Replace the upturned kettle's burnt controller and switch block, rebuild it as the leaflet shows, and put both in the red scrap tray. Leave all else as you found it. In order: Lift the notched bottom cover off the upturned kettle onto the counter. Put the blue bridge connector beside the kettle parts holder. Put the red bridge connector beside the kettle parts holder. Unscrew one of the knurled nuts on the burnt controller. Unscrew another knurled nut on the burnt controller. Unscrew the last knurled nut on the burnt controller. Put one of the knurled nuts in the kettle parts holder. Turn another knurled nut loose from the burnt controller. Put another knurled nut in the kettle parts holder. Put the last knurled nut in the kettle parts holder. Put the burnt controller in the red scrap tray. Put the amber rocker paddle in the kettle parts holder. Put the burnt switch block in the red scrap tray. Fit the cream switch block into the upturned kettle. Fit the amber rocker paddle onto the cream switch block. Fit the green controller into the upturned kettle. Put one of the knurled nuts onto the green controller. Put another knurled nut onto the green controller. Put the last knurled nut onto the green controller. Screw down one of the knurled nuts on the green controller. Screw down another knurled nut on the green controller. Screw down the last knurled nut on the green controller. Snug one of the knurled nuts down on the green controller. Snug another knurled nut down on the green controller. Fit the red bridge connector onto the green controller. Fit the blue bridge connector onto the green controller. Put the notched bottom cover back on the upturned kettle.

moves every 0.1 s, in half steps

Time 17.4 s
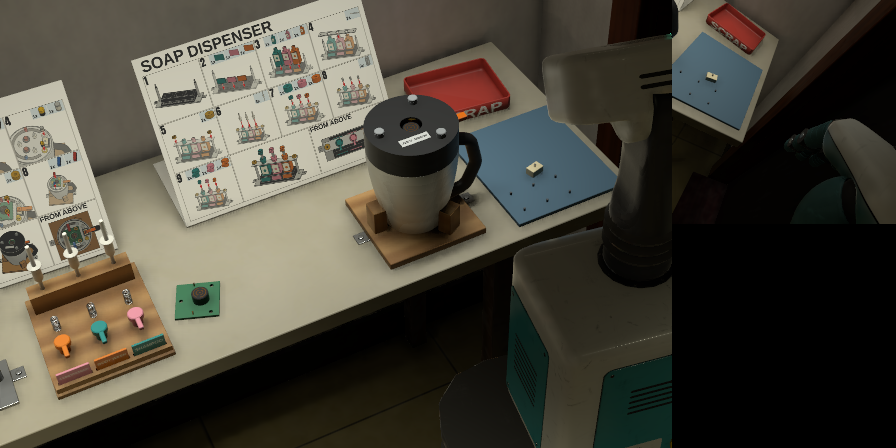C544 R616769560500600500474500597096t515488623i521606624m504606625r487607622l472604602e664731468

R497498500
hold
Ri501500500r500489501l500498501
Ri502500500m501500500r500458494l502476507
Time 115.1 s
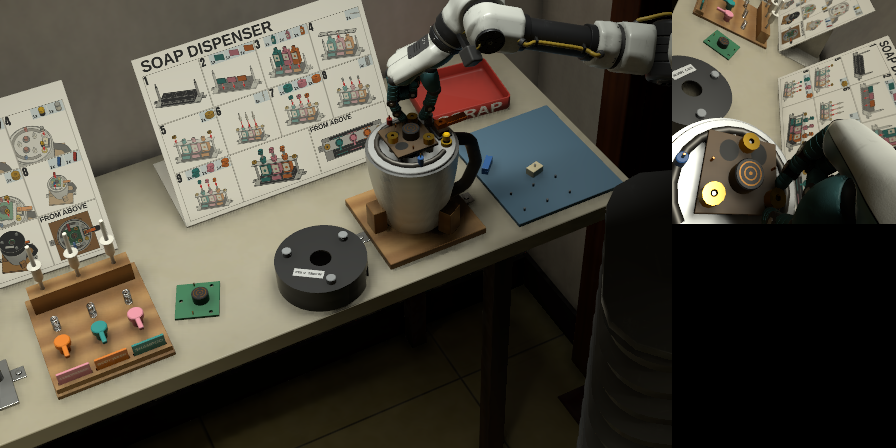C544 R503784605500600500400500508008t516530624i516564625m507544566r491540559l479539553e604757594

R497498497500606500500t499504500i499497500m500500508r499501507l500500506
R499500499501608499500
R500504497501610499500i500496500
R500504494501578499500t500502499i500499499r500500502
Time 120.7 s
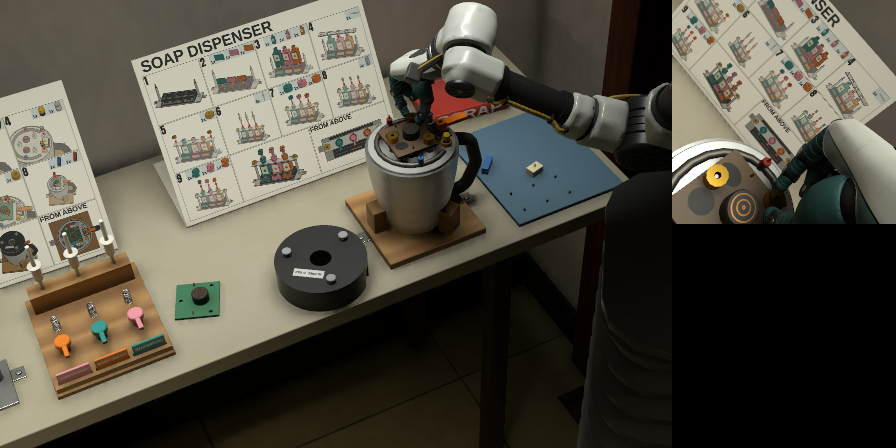C544 R503785605499600500436499577006t514532624i515562626m506543573r490540566l478539559e588774568

R499502496501514496500t501506498i501494498m500500499r500501499l501500499
R501502501500456497500t502511496i502489496m500500497r500500497l501500497
R503500500500414500500t502513496i502488496
R501498499500394500500t502514496m500500497r500500497l501500497
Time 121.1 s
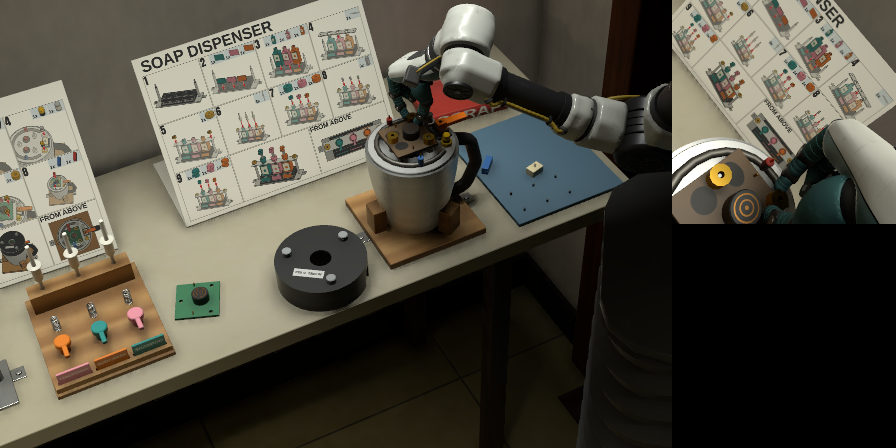C544 R503785605500600500423500563004t516533624i516559624m507544572r490540564l479539557e593772574

R501498496500392500500t500514496m500500497r500500497
R501498496500394500500m500500497l500500498
R500498497499398499500t498513496m500500497r500500497l500500498
R500498497497400500500t498512496i502488496m500500497l500500498
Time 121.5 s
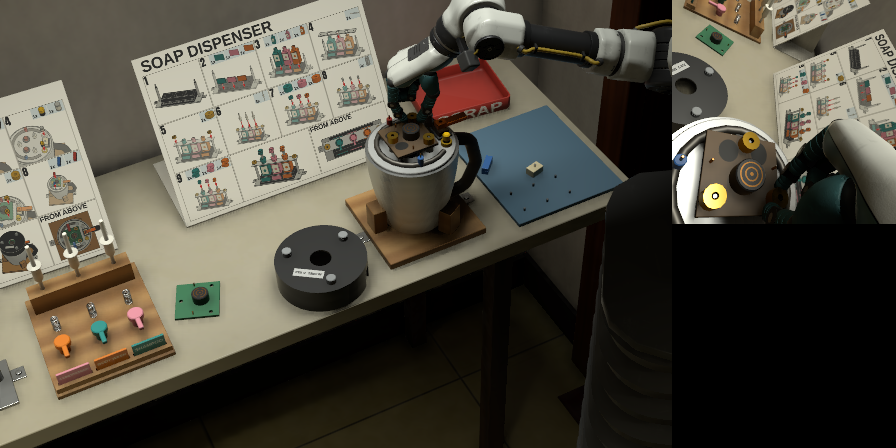C544 R503785605501600501400501495003t517534624i516561625m507544568r491540561l479539555e604756596

R499498499497400500500
R499498499499402501500m500500497r500501497l500501498
R497498497499410501500t499508498i501491498m500500498r500500498
R499496496499446501500t500502499i501497499m500500501r500500501l500500501
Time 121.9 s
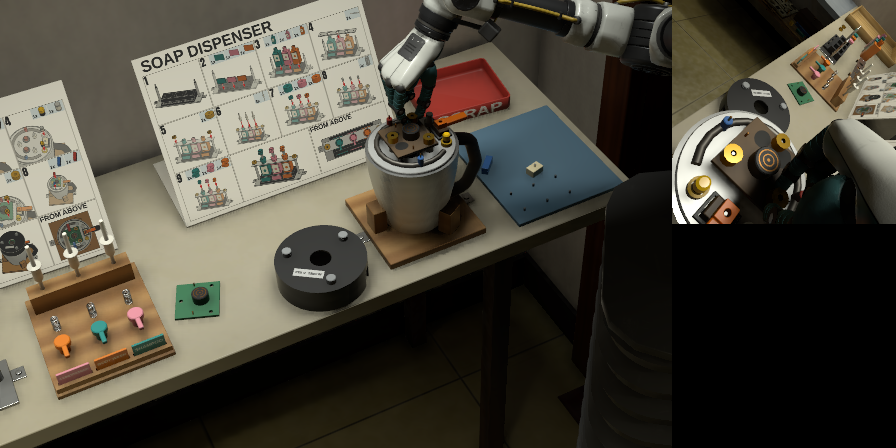C544 R503785605500600501424500435003t516534624i516561625m507544565r491540558l479540552e594751599

R499494496497490500500t500499500i500501500
R500494497500540500500t500498500i500503500
R501492499500574500500
R501492496500592500500
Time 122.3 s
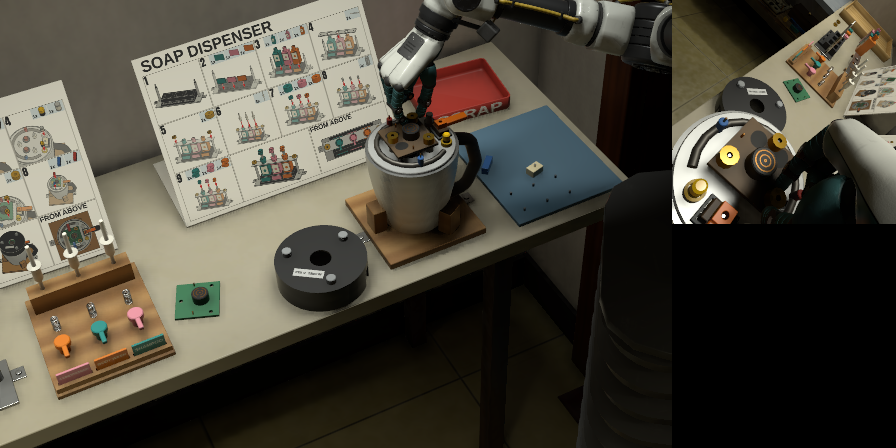C544 R503785606500600500413500450007t516531624i516563625m507544567r491540560l479540554e598750600

R501494496500596500500
R500498494500596500500
R499498496500600500500
R497498497500604500500t500499500
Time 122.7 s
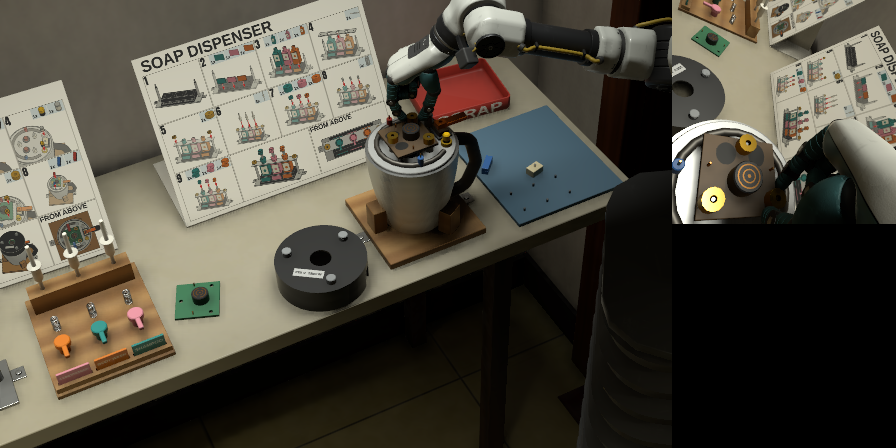C544 R503784605500600500401500515008t516531624i516563625m507544567r491540560l479540554e603759592

R497500497503606500500t499503500i500497500m499499507r499500506l500499506
R499502499501608499500
R499504496500600497500t499500500i500497500
R500504494500560497500t500503499i500498499
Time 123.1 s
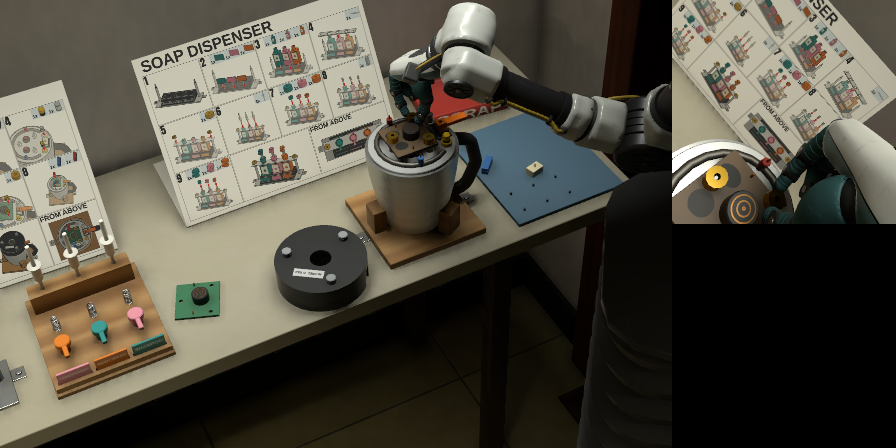C544 R503784606499600499437500577006t515531624i516561625m506543573r490540565l479539559e587774568

R500502494503512497500t501509498i501494498m500501498r500501498l500501498
R503500500501460499500t502514496i502488496m500500497r500500497l501500497
R503498500501424499500t501513496l501501497
R501498499500408500500t501514496m500500497r500500497l501501497
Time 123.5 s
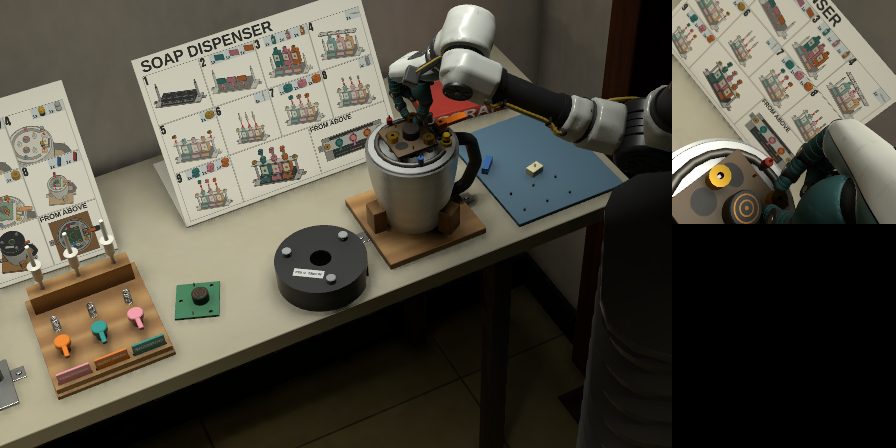C544 R503785605500600501424499565003t517533624i516560625m506543571r490540563l479539557e592772573

R500498497499404499500t499513496i502489497m500500497r500500497
R500498497499404499500i501489496m500500497l500500498
R500498497500412500500t499509497i501492497l500500499
R500496497499444501500t500502499i500497499m500500501r500500501l500500501
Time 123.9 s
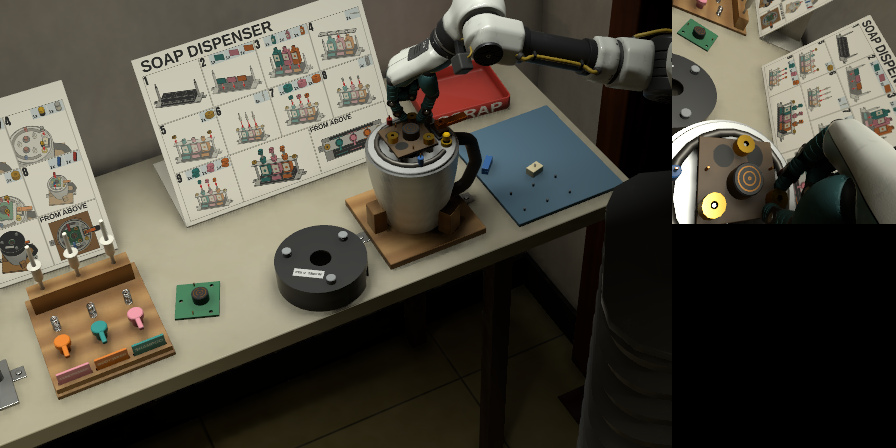C544 R503785605500600501400500507003t517534624i516560625m506543568r490540560l479540555e603758594

Rt500498500i500501500m500500502
Rt500497500i500502500
hold
hold
hold
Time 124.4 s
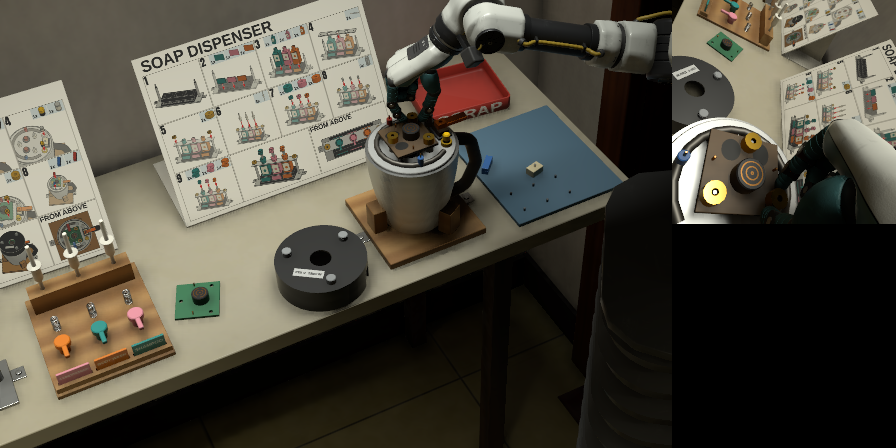C544 R503785605500600500400500497007t517531624i516563625m506543570r490540562l479540556e604755596

R500494497500498500500
R501480490501490499500
R504466482500480497500t500499500i500501500
R511466469501462496500
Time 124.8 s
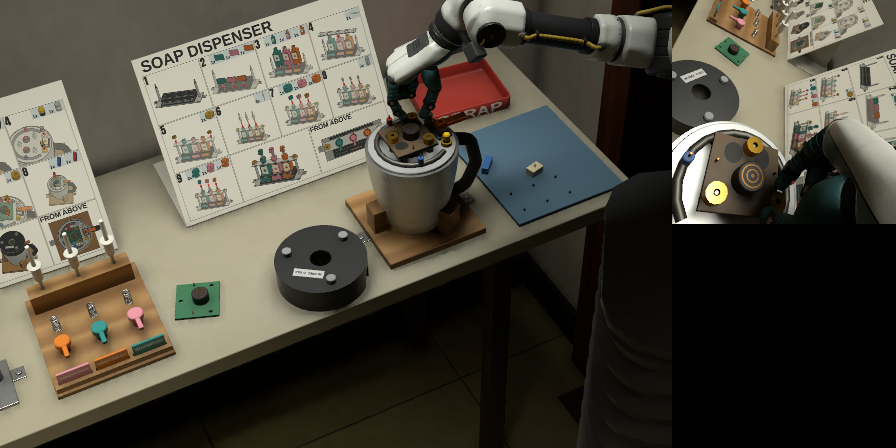C544 R504782604501600500400501490008t517531624i516563625m506543570r490540562l479540556e604753598

R517476460501446496500t499498500m500500502r500500502l500500501
R520486455500438500500i499502500l500500502
R520494455499440501500t498498500m500500502r500500502
R518502462497450503500m500500502r500500502l500500502
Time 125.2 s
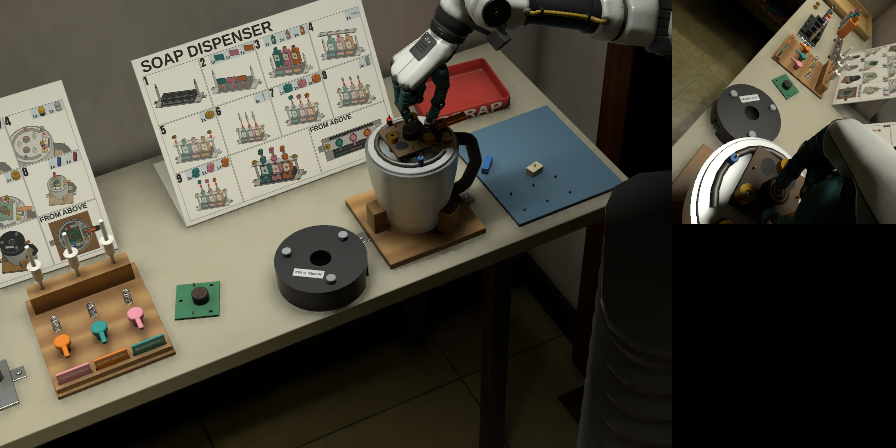C544 R507779596501600502412502453011t516529624i515565625m506543572r490540564l478540557e605747603

R511508472496464501500m500500502r500500502
R507506484497482500500m500500502r500500502
R501500493499494501500l501499501
R500498497
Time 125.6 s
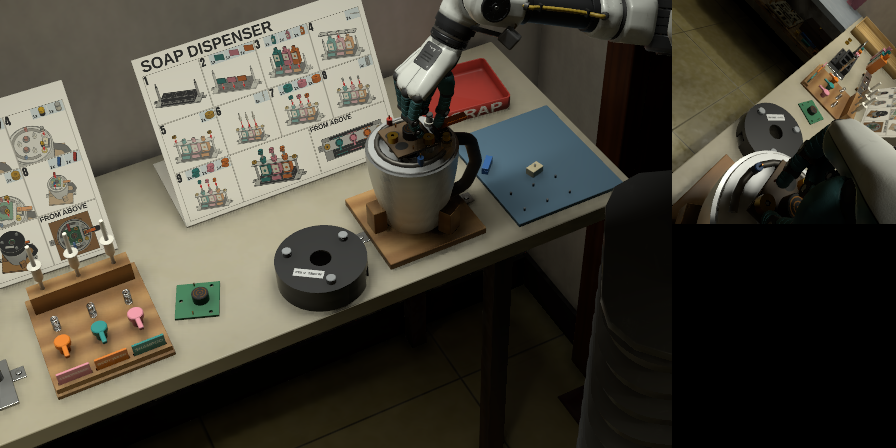C544 R509780592500600500421500439011t515528624i515565625m506543574r490540566l478540559e605747603

R500498497
hold
R500504497
R500518497500498497500
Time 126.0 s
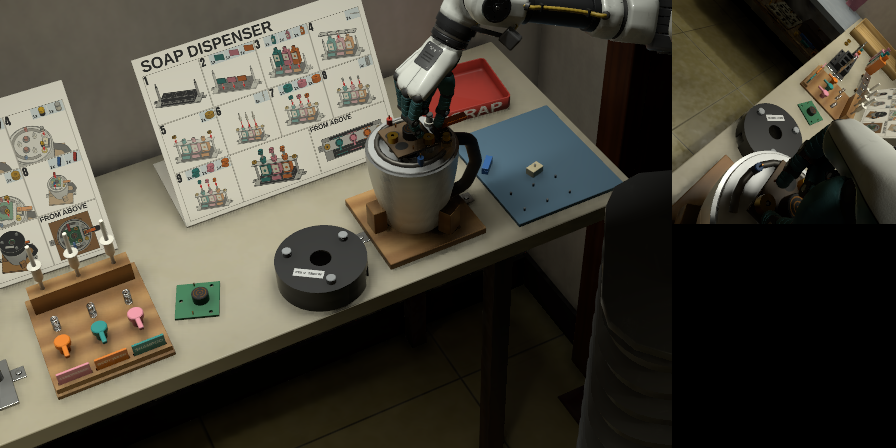C544 R509781592499600500421500439012t515528624i515565625m506543574r490540566l479539559e605747603

R500526497
R499520496
R500510497
R500504497501500499500
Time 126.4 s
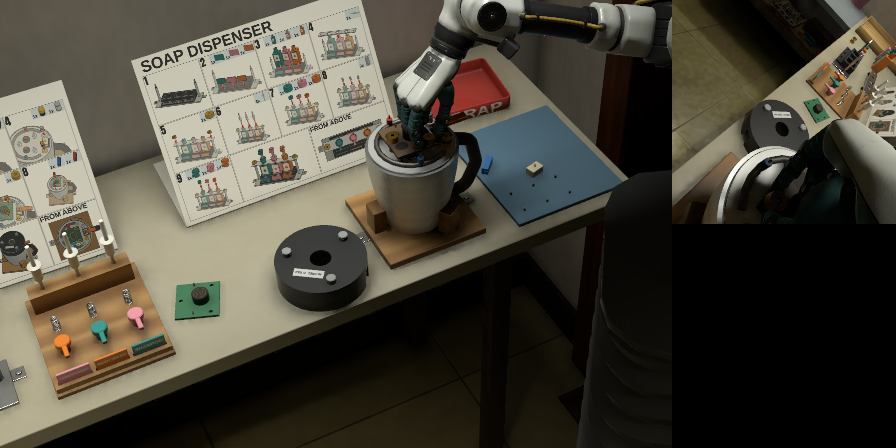C544 R509785592501600500421500438012t515528624i515565625m506543574r490540566l479539559e604750600

R499502499t500504501i500497501
R499500499
Rt500504500i500497500
hold
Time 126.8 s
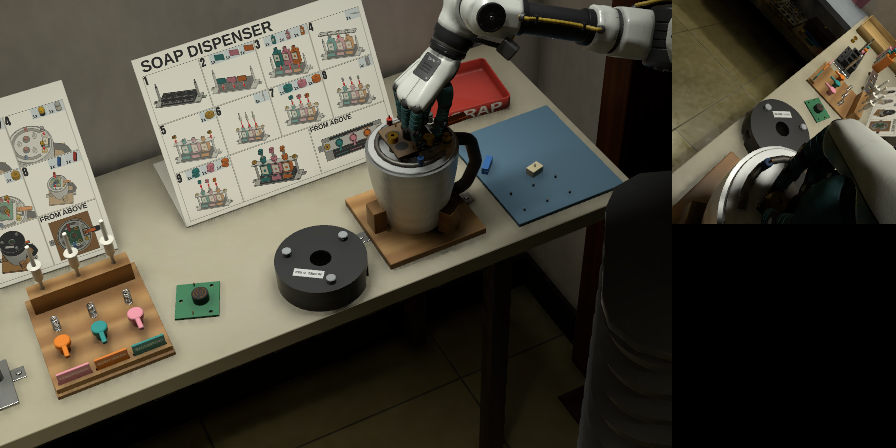C544 R509785592501600500422501438008t515530625i515563626m506543574r490540566l479539559e603751600

Rt500507498i501493498m500500498r500500498l500500499
Rt501512496i502489496m500500497r500500497l500500497
Rt501513496i502488496m500500497l501500497
Rt501514496i502489497m500500497r500500497
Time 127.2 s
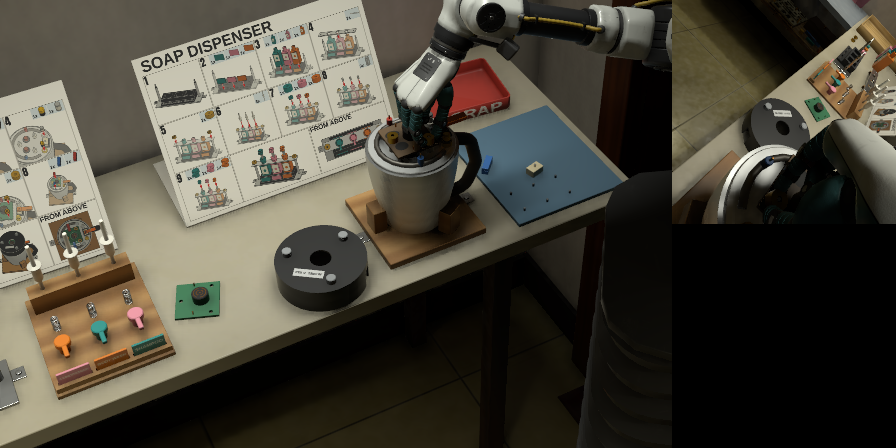C544 R509785592501600500421501438004t515533624i516560624m506543571r490540563l479539557e603751600

Rt501513496m500500497r500500497l501501498
Rt502517494i502486495m500500497l500500498
Rt503527489i504476489m500500497r500500497l500500498
Rt504533484i505470484m500500497l500500498
R500500497501492499500t504534484i506469484m500500497r500501497l500501498
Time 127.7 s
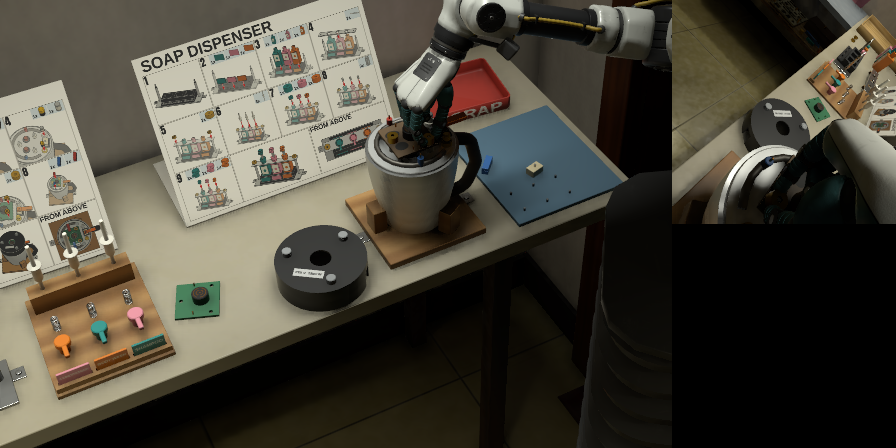C544 R509785592501600500422501438003t515533624i516559624m506544567r490540560l479539554e603751600

R499498499501484499500t505534484m500500497l500501498
R499500499500480500500m500500497r500501498
R500500497500480500500m500501498r500501498l500501499
R500500497500480500500
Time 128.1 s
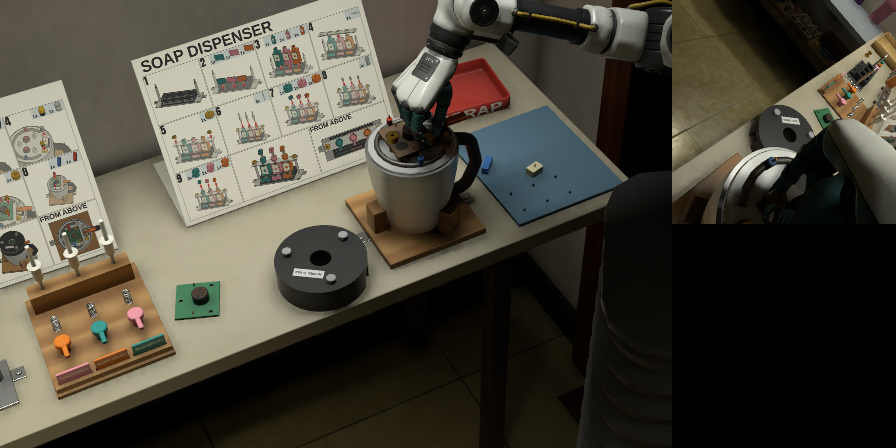C544 R509785592501600501430501429003t516534624i516559624m507544564r490541557l478541552e600752599

R500500497500480500500
R500500497500480500500m500501499r499501499l500501499
R500500497501480499500
R500500497501478499500
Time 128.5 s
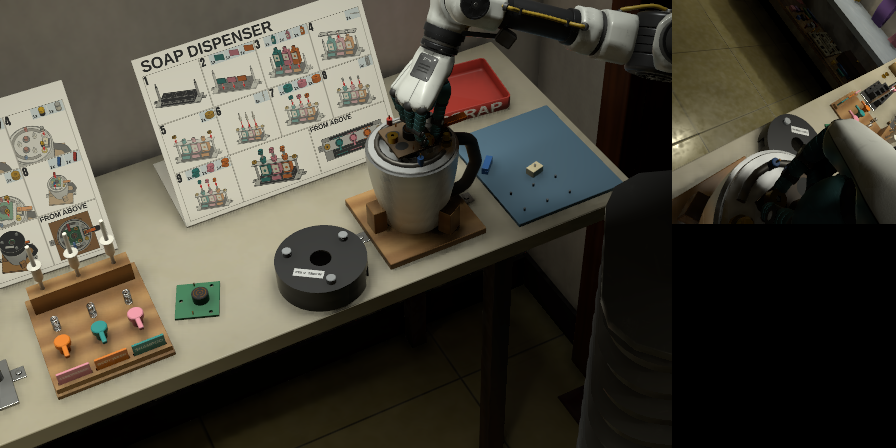C544 R509785592501600501440501420003t518534624i516559624m507545563r490542556l478542551e596753598

R501500496500478500500
R501500496499478499500t499533484r500501500
R501500496499480499500
R501500496500480500500
